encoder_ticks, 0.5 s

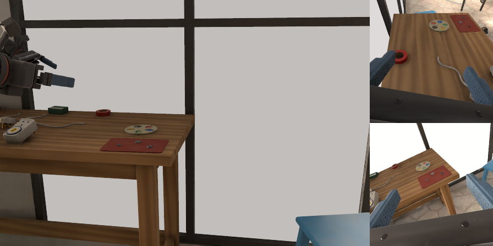R joints 13 36 40 132 -98 86 -5, 574 -501 1090, 83 50 -26, 49 -86 -9, 107. L joints 40 59 -24 112 -83 54 -32, 788 311 1014, 52 -75 -41, -85 -51 -15, 110. Torso joints 544. Camera 341 -1339 1207, 56 79 -26, 81 -58 -1
2198,2459,2507,3554,933,3028,1993,107,2501,2717,1777,3322,1101,2661,1682,110,544

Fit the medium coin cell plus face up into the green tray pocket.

2272,2511,2298,3525,756,3030,2131,85,2501,2717,1777,3323,1101,2662,1683,110,543
